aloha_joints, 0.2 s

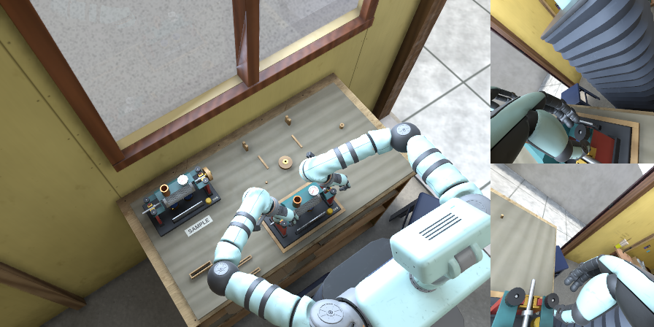R joints 75 30 -87 88 142 -137 -110, 383 -129 186, 0 0 -100, -55 -83 0, 30, tips 13 17 105, 20 60 105, 6 60 105. L joints 63 43 -78 88 133 -74 -62, 387 88 158, 0 0 -100, 59 81 0, 29, tips 13 -19 104, 19 -59 105, 5 -61 105. Torso joints 385. Base. Camera 50 435 1609, 37 -22 -90, -56 -83 -3
[1.103, 0.756, -1.368, 1.540, 2.323, -1.296, -1.075, 0.36, 0.013, -0.019, 0.104, 0.019, -0.059, 0.105, 0.005, -0.061, 0.105, 1.316, 0.527, -1.520, 1.542, 2.485, -2.389, -1.923, 0.37, 0.013, 0.017, 0.105, 0.020, 0.060, 0.105, 0.006, 0.060, 0.105, 0.385, 0.000, 0.000, 0.000]

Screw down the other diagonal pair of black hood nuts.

[1.103, 0.756, -1.368, 1.540, 2.323, -1.296, -1.075, 0.32, 0.013, -0.022, 0.104, 0.020, -0.057, 0.105, 0.005, -0.059, 0.105, 1.308, 0.522, -1.519, 1.538, 2.475, -2.387, -1.924, 0.32, 0.013, 0.020, 0.104, 0.020, 0.058, 0.105, 0.006, 0.058, 0.105, 0.385, 0.000, 0.000, 0.000]
